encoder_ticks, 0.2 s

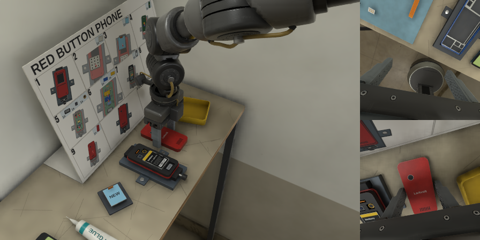R joints 72 -3 126 52 50 5 -133, 565 -386 13, 0 0 -100, -24 -97 0, 61. L joints 28 -6 8 80 -28 -109 22, 571 225 117, 0 0 -100, 0 -100 0, 110. Torso joints 945. Base. Camera 386 209 654, 17 -71 -69, -96 -26 4
2863,2015,3478,2642,2618,2110,531,61,2364,1983,2144,2960,1729,804,2297,110,945,0,0,2048

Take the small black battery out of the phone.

2885,1996,3463,2688,2634,2096,519,61,2364,1983,2144,2960,1728,805,2297,110,946,0,0,2048
